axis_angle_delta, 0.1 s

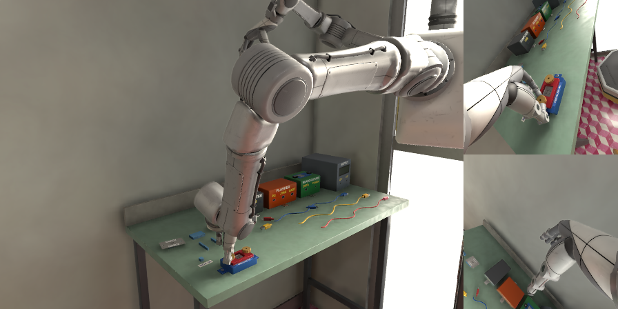R 619 10 563, 0 0 -100, 100 0 0, 104, tips 9 -10 133, 25 112 135, 7 113 135, -11 113 131. L 461 412 32, 1 0 -100, -47 88 0, 7, tips 17 -35 122, 18 -68 123, 7 -48 68, -11 -46 60. Camera -36 1087 522, 57 -79 -23, -82 -58 -2

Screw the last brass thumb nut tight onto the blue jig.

right position: 0.0 0.0 0.0
left position: 0.0 -0.1 0.1; rotation: 0.01 0.13 -0.99 2.9; gripper: 0.0; thumb: 0.2 -2.7 -1.2; index: 0.6 2.7 -1.6; middle: 0.0 0.1 0.0; ring: 0.0 0.1 0.1
